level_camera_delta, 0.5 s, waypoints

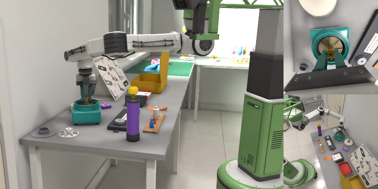R -280 412 1469, 0 100 0, 97 0 24, 26. Base. Camera 537, 0 26 97, 100 -1 0

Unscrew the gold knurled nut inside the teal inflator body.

R500500500500478500512 B500500500
